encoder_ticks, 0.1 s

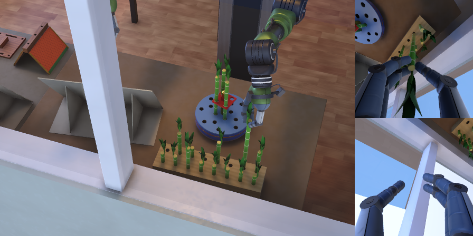R joints 0 20 115 -27 -72 -123, 694 -249 549, 64 11 -76, -53 79 -32, 34, tips 0 -26 146, 12 25 147, -12 25 147. L joints -1 16 94 -19 -73 -137, 638 232 329, 11 -13 -98, 77 64 0, 5, tips 0 10 146, 12 -13 146, -12 -11 147. Torso joints 840. Base. Camera 1700 464 1602, -59 -27 -76, -39 92 -2
2044,2273,3360,1744,1233,650,34,0,-26,146,12,25,147,-12,25,147,2042,2228,3114,1831,1221,492,5,0,10,146,12,-13,146,-12,-11,147,840,0,0,2048

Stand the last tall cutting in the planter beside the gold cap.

2044,2273,3360,1744,1233,650,34,0,-26,146,12,25,147,-12,25,147,2041,2226,3118,1830,1219,493,2,0,8,145,12,-12,146,-12,-10,146,840,0,0,2048
